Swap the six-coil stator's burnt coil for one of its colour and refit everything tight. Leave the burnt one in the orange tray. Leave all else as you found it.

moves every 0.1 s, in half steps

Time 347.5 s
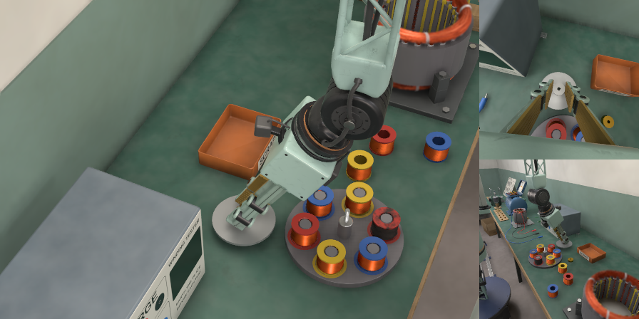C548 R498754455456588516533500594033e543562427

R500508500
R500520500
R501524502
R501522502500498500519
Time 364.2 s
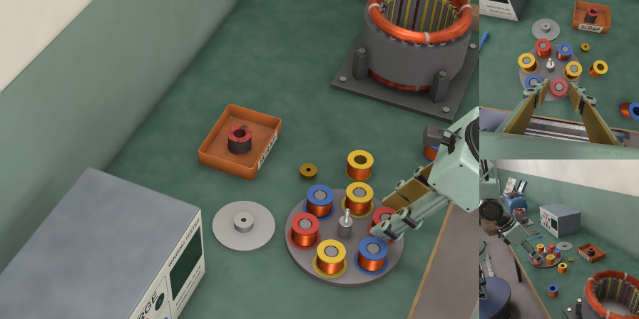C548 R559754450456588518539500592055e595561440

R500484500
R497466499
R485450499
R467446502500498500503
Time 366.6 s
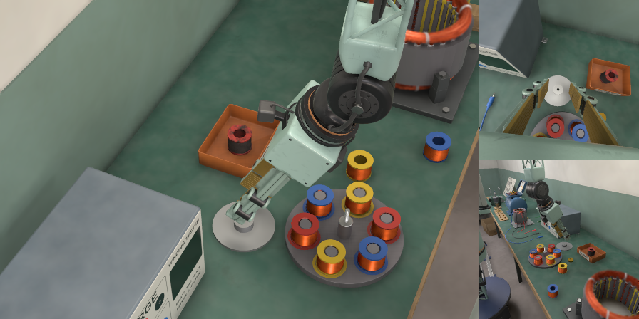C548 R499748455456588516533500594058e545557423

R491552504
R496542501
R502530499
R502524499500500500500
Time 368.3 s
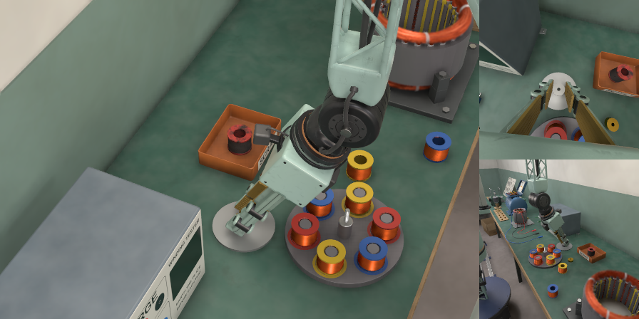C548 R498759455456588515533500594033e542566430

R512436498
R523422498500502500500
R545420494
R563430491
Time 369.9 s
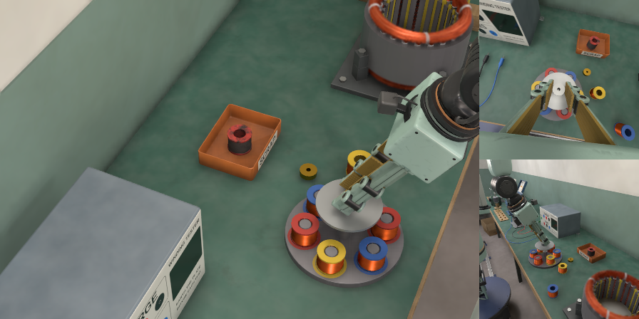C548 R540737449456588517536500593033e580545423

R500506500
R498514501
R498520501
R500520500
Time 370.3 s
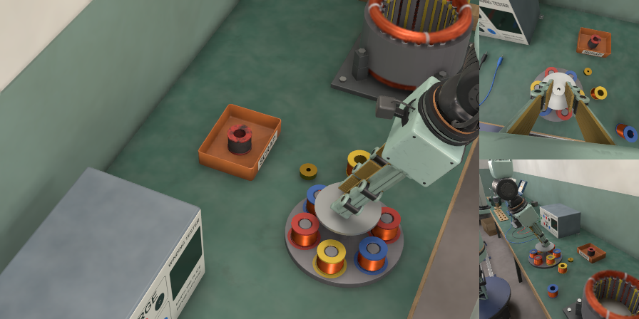C548 R540740449456588517536500593033e579547425

R502524499
R500530500
R500528500
R500522500
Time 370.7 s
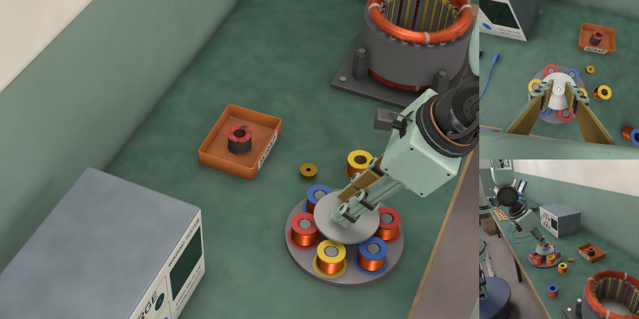C548 R540746449456588517536500593033e578553431

hold
R500502500
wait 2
R500502500500500500519
hold
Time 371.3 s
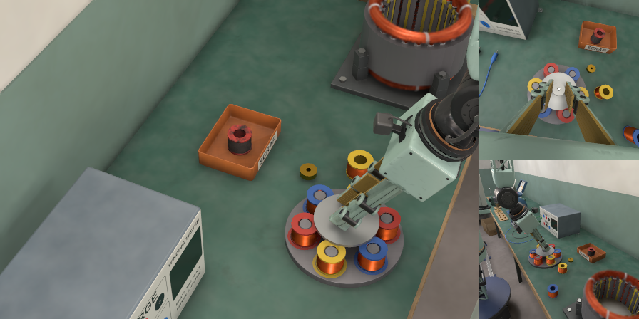C548 R540747449456588517536500593033e578554432

hold
hold
hold
hold
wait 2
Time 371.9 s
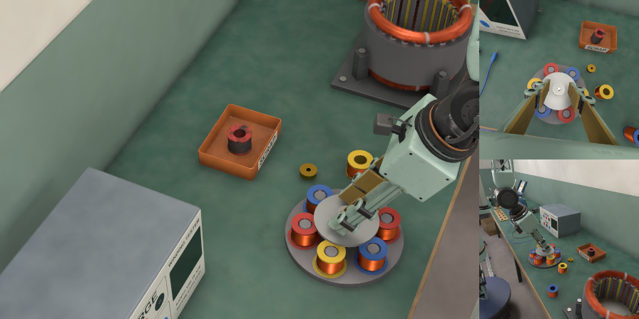C548 R540747449456588517536500593052e578555432

R500482500
R499464503502496499500
R497450508508480499500
R491452521515462499500
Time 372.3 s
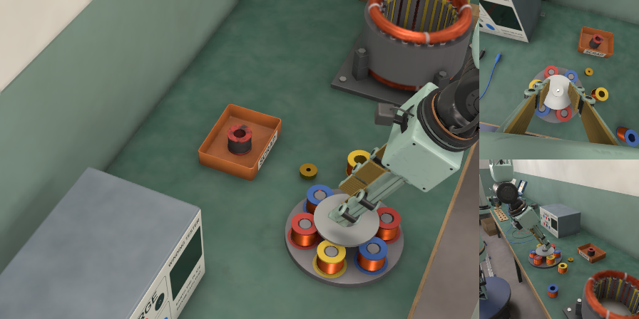C548 R540741450456588517531497595052e579549427

R486460531521442499500
R484472538525430497503
R485482540525426497500
R486488537526426495504
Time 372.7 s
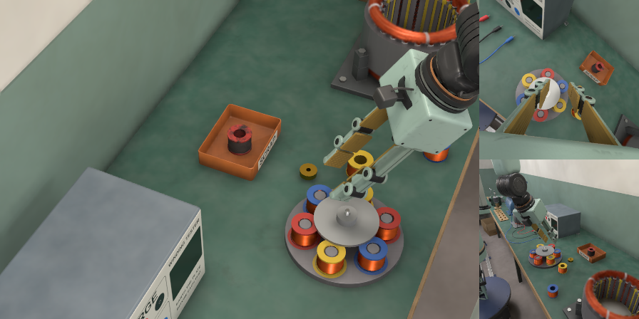C548 R537734457452587509483481597055e582545423

R485494534527426492500
R484498532526428490500
R486500531525428488500
R488500530525428488500
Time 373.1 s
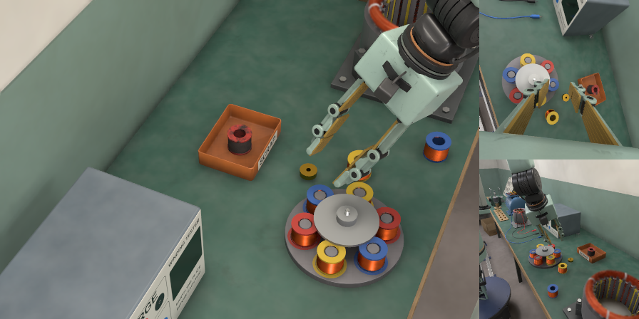C548 R534733464456590499434468568056e579547424

R490502530525428486500
R490504530525426486503
R488508530522428485500
R488510530522428483500
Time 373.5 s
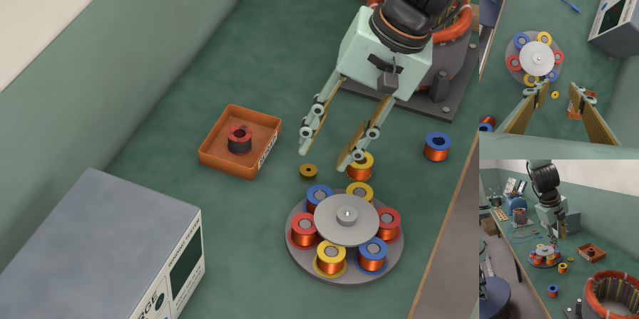C548 R532734471467594493407468516056e572549425

R486512531521428481500
R488514530523428481500
R488518530521428481500
R488522530518428480500
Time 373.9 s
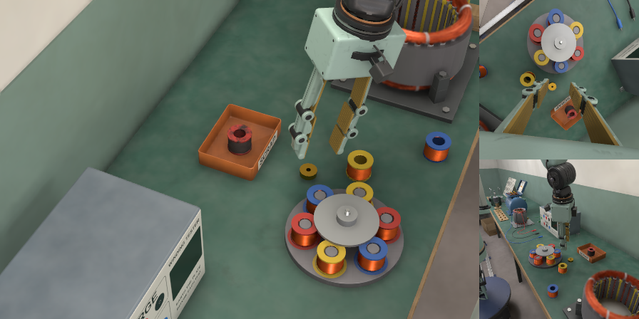C548 R529737478483598494410482460059e562552426

R487526533518432478500
R487528528516438479500
R491524521511454485500
R494518513507474491500
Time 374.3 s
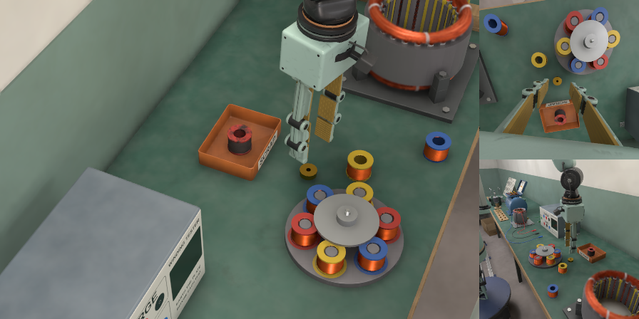C548 R527743484498600498436497423059e552558428

R498508505503490497500
R498504501502498499500
R502502499
hold
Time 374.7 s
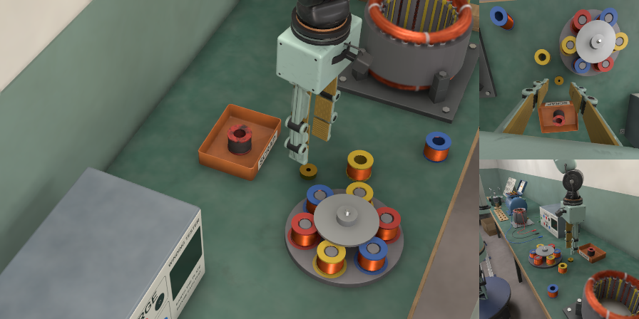C548 R526744485500600500440500420059e551559428

hold
hold
R500516500500500500497
R502534499500500500495
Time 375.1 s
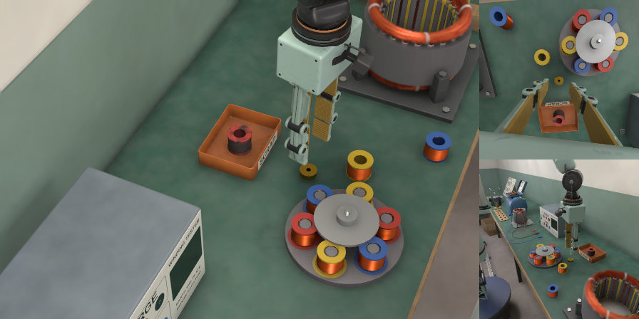C548 R526745485500600500440500420059e551559428

R503552501
R502554499
R500550500
R500542500
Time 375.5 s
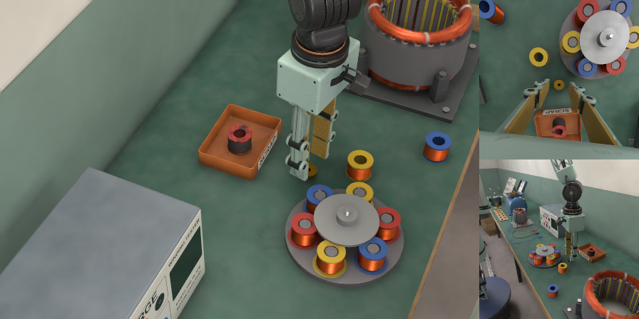C548 R527756485500600499440499420054e549567434

R500530500
R500524500
R500512500
R500504500
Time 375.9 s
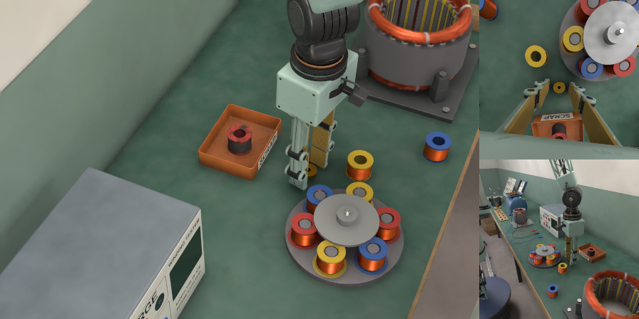C548 R527761485500600500440500420054e548571437

hold
R500500500500500500466
hold
hold
hold
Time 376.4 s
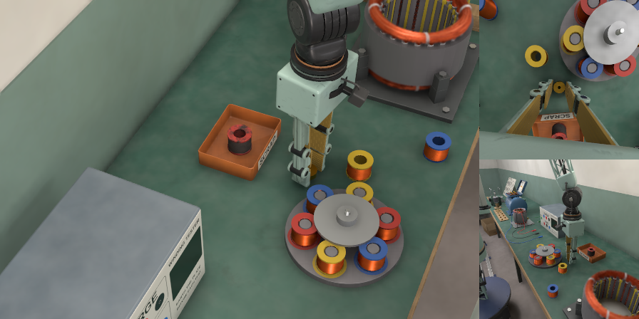C548 R527761485500600500440500420031e548571437

hold
hold
hold
hold
R501482497502492499500
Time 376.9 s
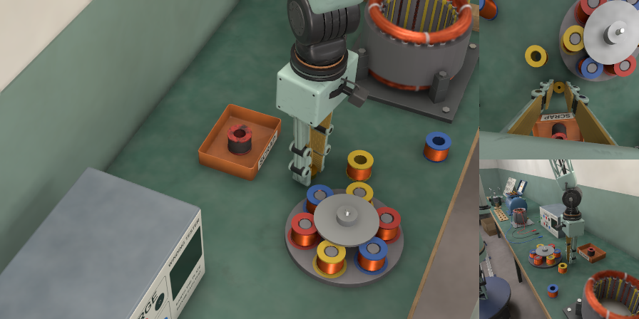C548 R527761485500600500440500420030e548571437

R502460495502482499500
R504442488504460500500
R506440483504438500500
R509444478504428500500
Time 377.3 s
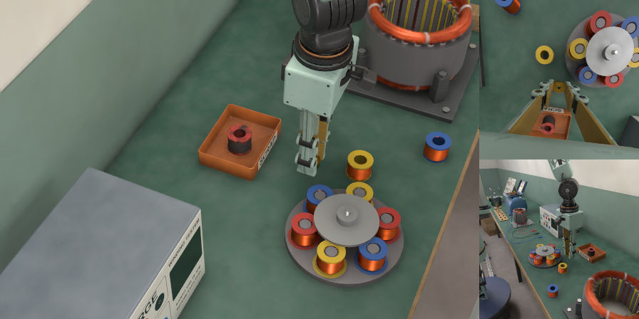C548 R528751482499600503465503406030e550561430

R510452475502426499500
R510462470501424497500
R511466468500424496500
R513470467502424495500
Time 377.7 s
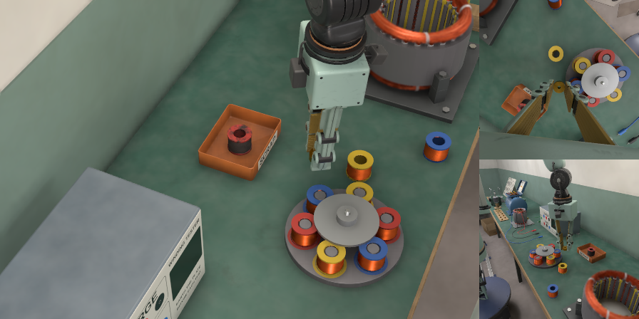C548 R530742476498600505521506402030e553552422

R514474465500424496500
R514478463500424496500
R513482461500422496500
R516486458500424496500
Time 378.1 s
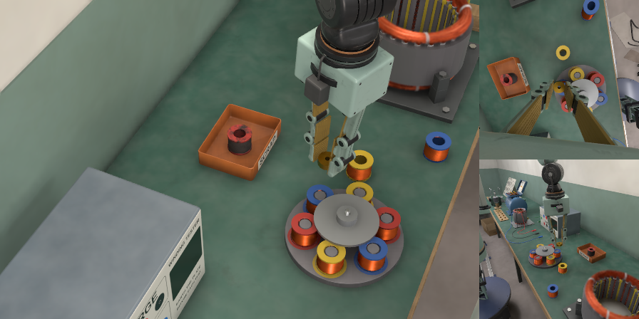C548 R533737468498600506571506430030e555546416

R516488458498424494500
R517492455498424494500
R518498452496424495500
R521504447496426495500
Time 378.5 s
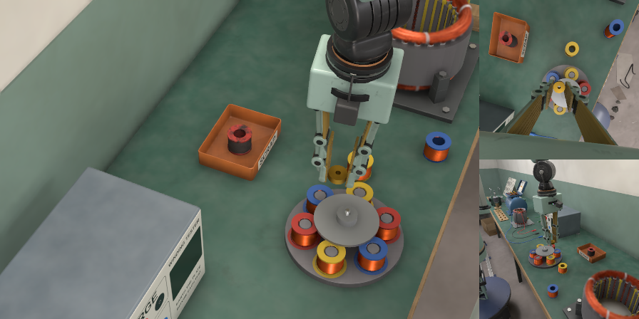C548 R536735458498600505598503481030e557542412

R519512448494432496500
R514520458493448494500
R510522475494466496500
R505514490495484498500
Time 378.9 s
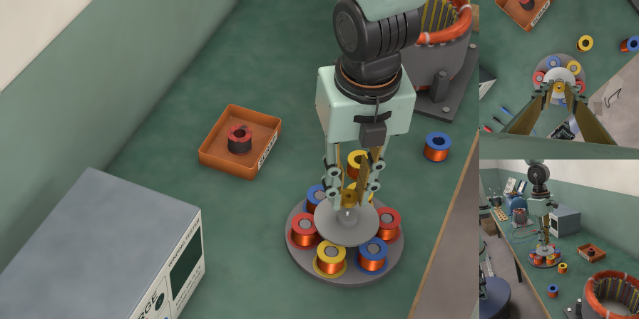C548 R540739450500600501598500520030e556543413

hold
R500498500
hold
hold
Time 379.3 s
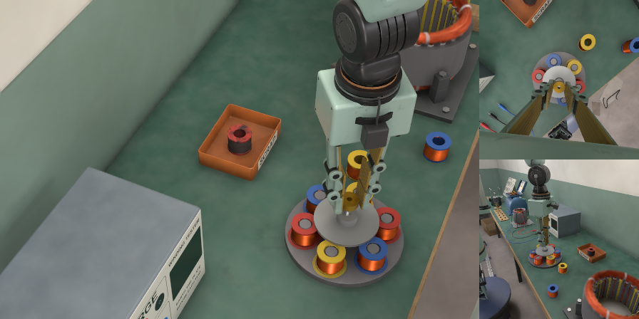C548 R540739449500600500598500522030e556543414

R500504500
R500510500
R500514500
R500514500
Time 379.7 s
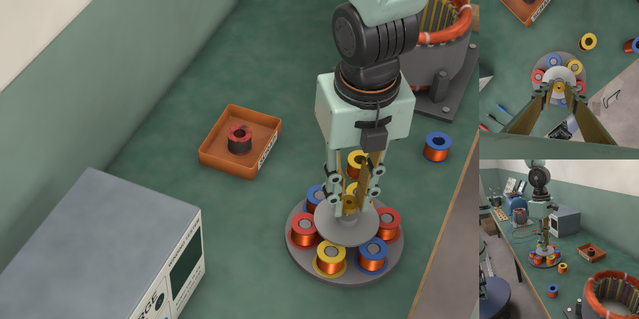C548 R540742449500600500598500522030e555545415

R500512500
R500512500
hold
hold
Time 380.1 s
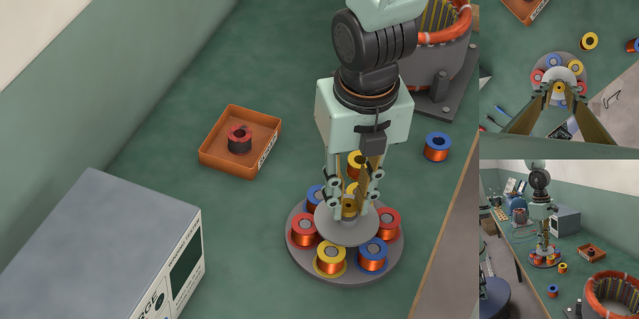C548 R540743449500600500598500522030e554546416

R500502500500534500500
R500502500500568500500
R500502500500584500500
R500502500500584500500
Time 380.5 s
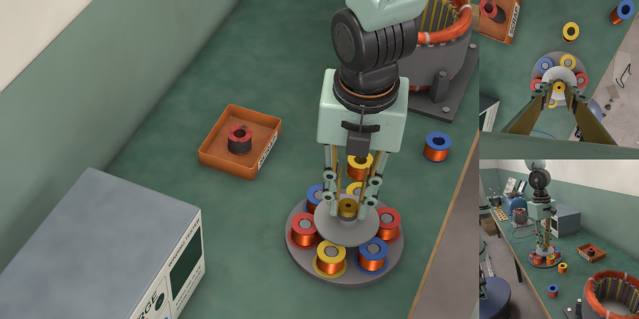C548 R540743449500600500597500474030e554546416

R500502500500584500500
R500502500500584500500
R500502500500584500500
R500502500500584500500
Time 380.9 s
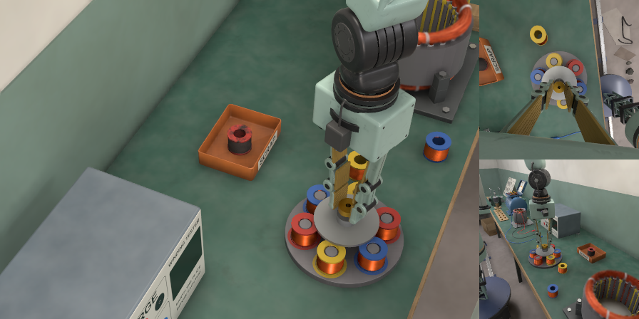C548 R540743449500600500564500423030e554546416

R500502500500584500500
R500502500500584500500
R500502500500584500500
R500502500500584500500
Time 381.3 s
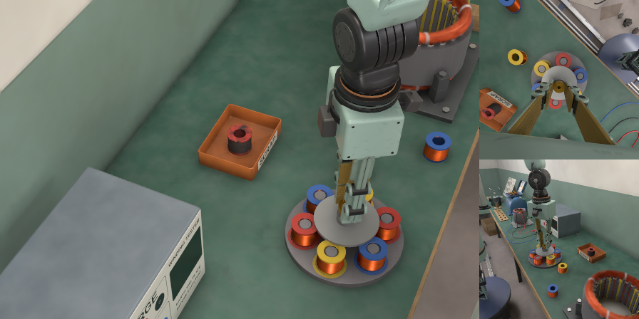C548 R540743449500600500506500400030e554546417

R500502500500582500500
R499502498500582500500
R499502498500584500500
R500502500500582500500
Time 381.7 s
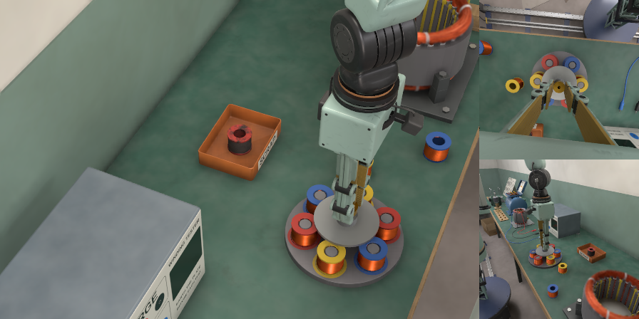C548 R540743449500600500446500416030e554546416

R500502500501582502500
R499502498500584500500
R500502500497584499500
R499502498498582501500
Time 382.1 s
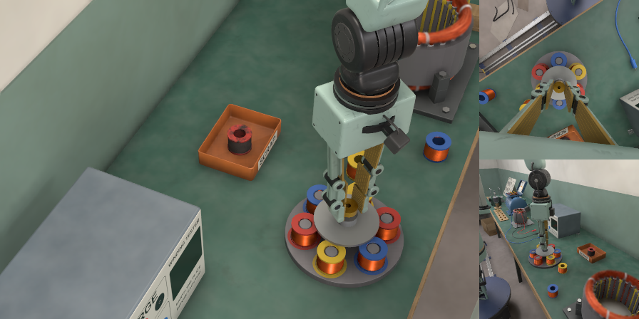C548 R540743449500600500407500463030e554546417

R499500498500580500500
R499500498500580500500
R499500498500580500500
R499500498500580500500
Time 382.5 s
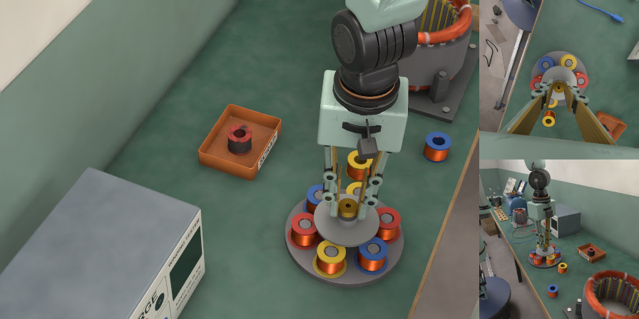C548 R540743449501600501402500522030e554546416

R499500498500580500500
R500500500499580503500
R500500500499580503500
R500498500500580500500
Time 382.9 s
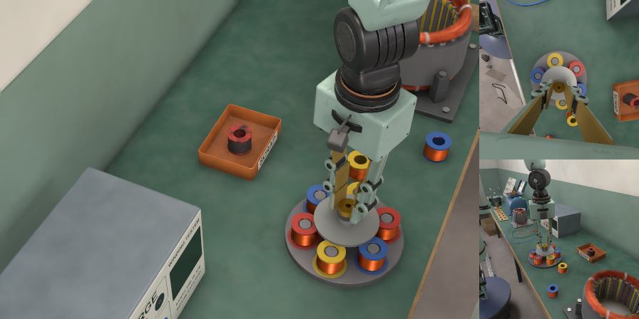C548 R540743449500600500432500574030e555546417

R499498498502580499500
R499498498500578500500
R499498498499578503500
R500498500499580503500
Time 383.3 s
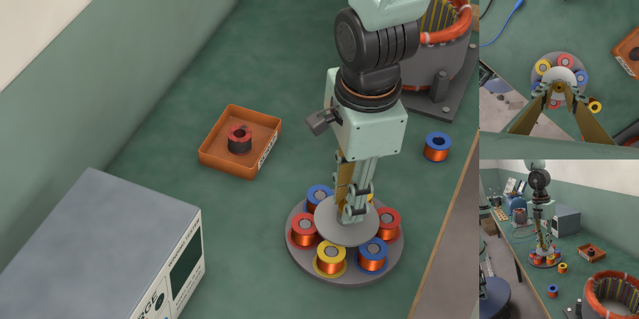C548 R540743449499600500478500598030e555546417

R500498500499580498500
R500498500499578498500
R499496498500578500500
R499496498501580502500
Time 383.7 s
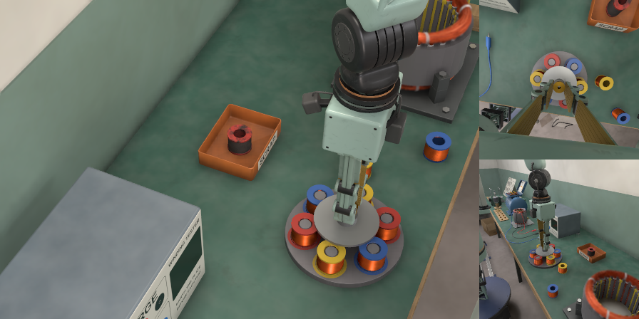C548 R540744449499600500544500590030e554546417

R500496500500582500500
R500496500499582498500
R500496500500562500500
hold
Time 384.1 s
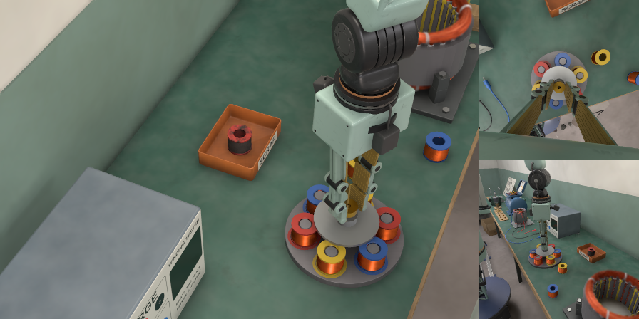C548 R540744449500600500582500557030e554546417

R500496500500506500500
hold
R500496500500500500510
hold
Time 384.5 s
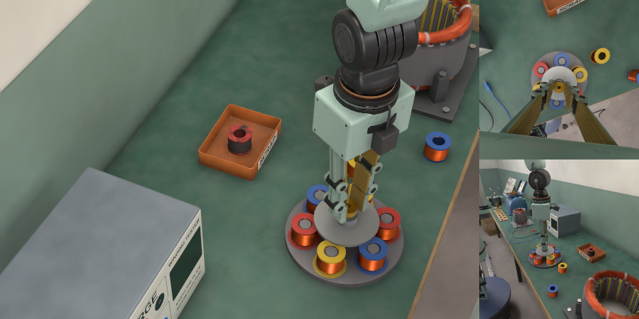C548 R540743449500600500582500557033e554546417

hold
hold
R500502500500498500500
R500500500500478500500
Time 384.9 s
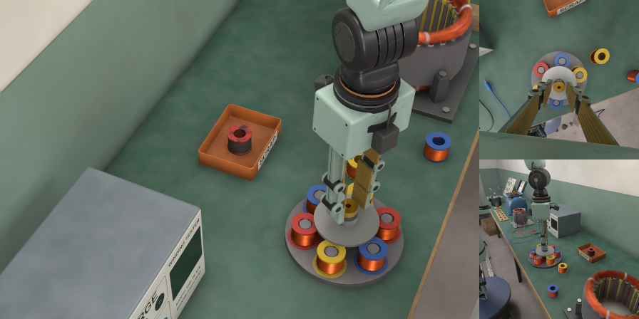C548 R540743449500600500581500559041e554546416

R500500500500444500500
R500500500500424500500
R500502500500418500500
R499500498500418500500
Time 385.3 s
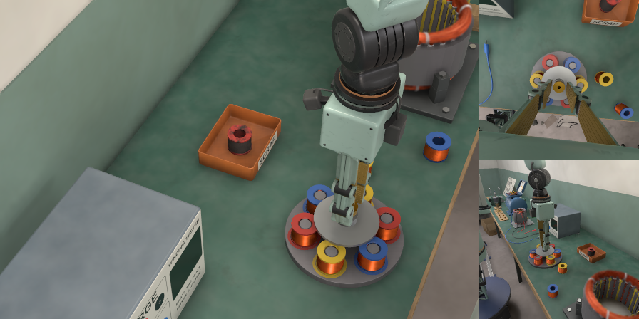C548 R540743449500600500545500589040e554546416

R500500500500420500500
R500500500500422500500
R500500500500422500500
R500500500500420500500
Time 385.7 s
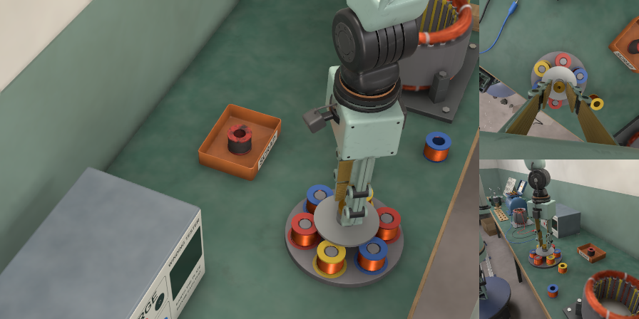C548 R540743449500600500479500598040e554546416

R500500500500420500500
R500500500500420500500
R500500500500420500500
R500500500500420500500
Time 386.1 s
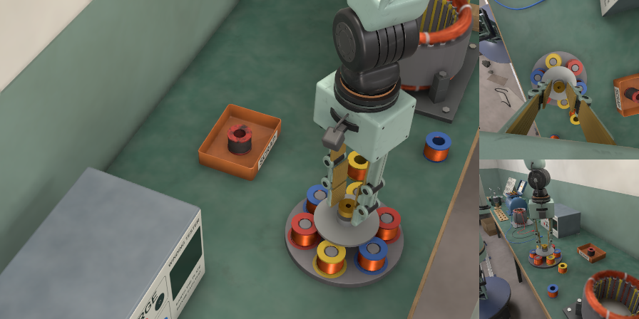C548 R540743449500600500427500569040e554546416

R500502500500420500500
R500500500500420500500
R500500500500422500500
R500500500500420500500
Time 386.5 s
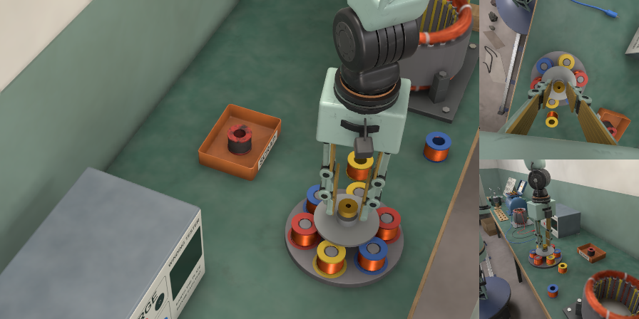C548 R540743449500600500403500523040e555546416

R500500500500420500500
R500500500500420500500
R500500500500420500500
R500500500500420500500
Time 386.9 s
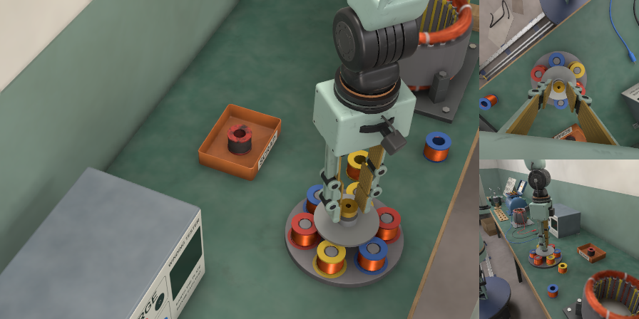C548 R540743449500600500410500456040e554546416

R500500500500418500500
R500500500500418500500
R500500500500418500500
R500500500500418500500
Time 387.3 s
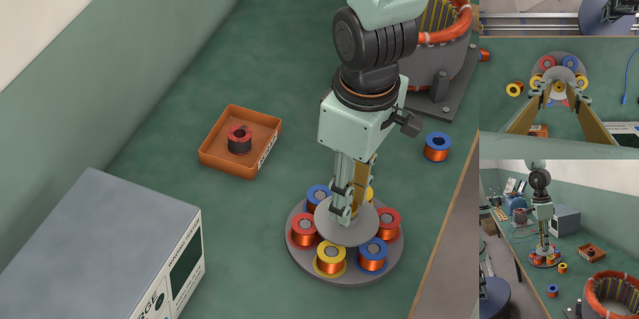C548 R540743449500600499452499412040e554546417

R500500500502416499500
R500502500500416500500
R500500500500418500500
R500500500500418500500
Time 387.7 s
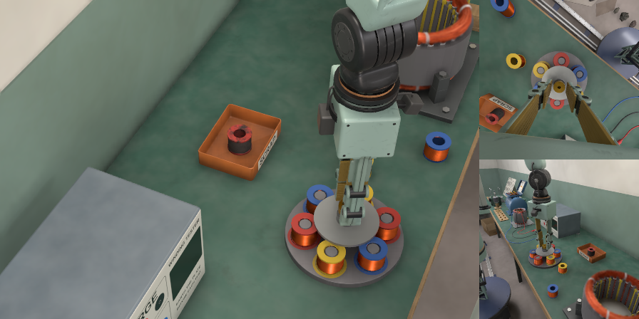C548 R540743449500600500513500401041e554546417

R499500498500418500500
R500500500500418500500
R503500501500418500500
R502500499500416500500
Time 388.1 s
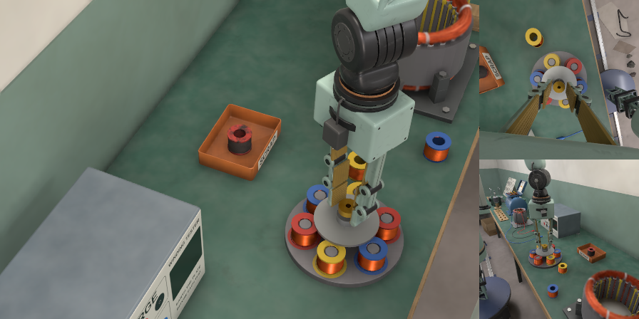C548 R540743449500600500568500427040e554546416

R500502500500416500500
R500500500500418500500
R500500500500418500500
R500500500500418500500
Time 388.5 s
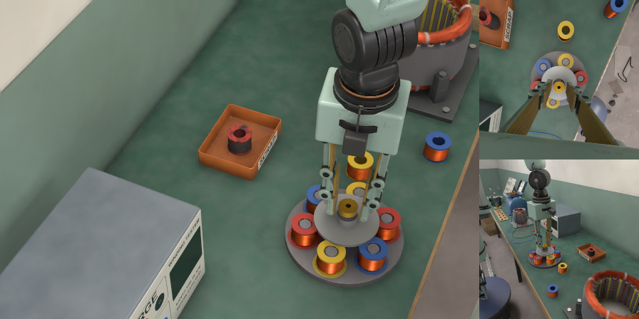C548 R540743449500600500598500481040e554546417

R500500500500416500500
R500500500500428500479
R500500500500460500500
R500500500500488500500
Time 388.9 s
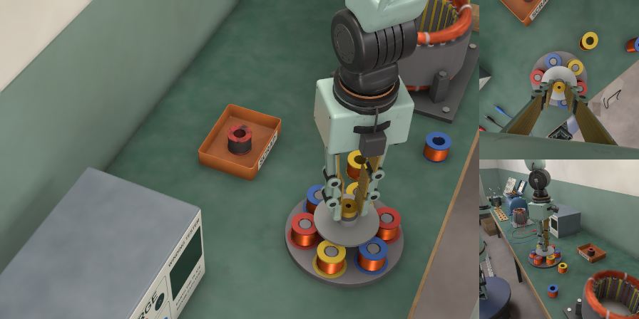C548 R540744449500600500597500522031e554546416

R500500500
hold
hold
R500500500500510500500
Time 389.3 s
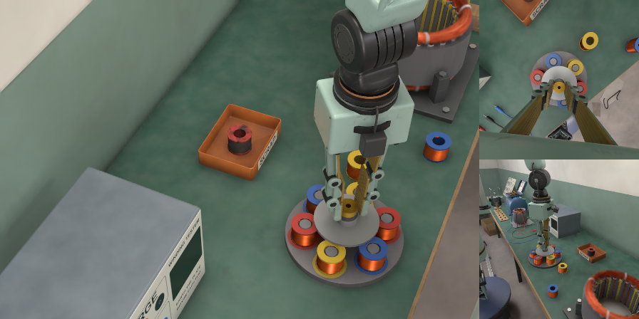C548 R540744449500600500598500522030e554546417

R500500500500542500500
R500500500500570500500
R500500500500582500500
R500500500500582500500
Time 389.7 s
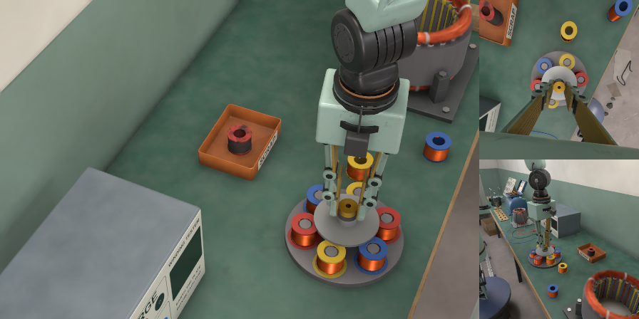C548 R540744449500600500596500471030e554547417

R500500500500582500500
R500500500500584500500
R500500500500584500500
R500500500500582500500
